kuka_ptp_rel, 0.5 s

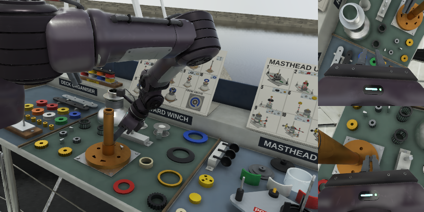R joints 94 31 -126 85 -33 35 -138, 482 -55 54, -22 55 -81, 93 37 0, 7. L joints 113 51 -122 93 -52 25 -113, 564 215 185, 14 -39 -91, -94 -34 0, 25. Torso joints 801. Base. Camera -148 -561 501, 82 44 -37, 50 -86 8

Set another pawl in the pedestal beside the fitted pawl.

R: PTP_REL {A1 -0.36, A2 -0.07, A3 -0.01, A4 -0.06, A5 0.20, A6 -0.26, A7 -0.08}
R: GRIP(0.2)
L: PTP_REL {A1 0.06, A2 0.03, A3 0.03, A4 0.17, A5 -0.04, A6 -0.09, A7 0.10}
